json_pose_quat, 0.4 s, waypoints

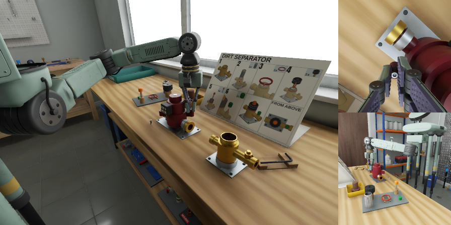R 694 -147 95, 0 0 -100, -43 90 0, 8. Base. Camera 178 -501 390, 65 61 -45, 65 -75 -7
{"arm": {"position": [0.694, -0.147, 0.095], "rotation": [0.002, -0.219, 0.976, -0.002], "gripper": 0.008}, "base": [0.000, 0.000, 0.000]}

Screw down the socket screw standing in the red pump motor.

{"arm": {"rotation": [0.000, -0.216, 0.976, 0.002], "gripper": 0.014}}
